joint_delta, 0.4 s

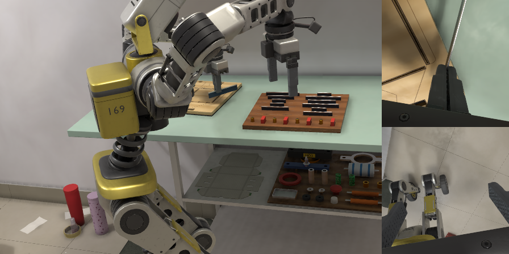R joints -7 131 30 113 -45 90 -143, 330 -280 327, 0 0 -100, 0 -100 0, 110. L joints 82 87 -90 111 87 -83 38, 354 416 75, 0 0 -100, 23 -97 0, 1. Torso joints 351. Base. Camera -159 -1466 811, 18 89 -41, 96 -25 -12

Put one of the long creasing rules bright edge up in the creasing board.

R500501501499501501500500 L515648466455514523541499 T499 B500500500
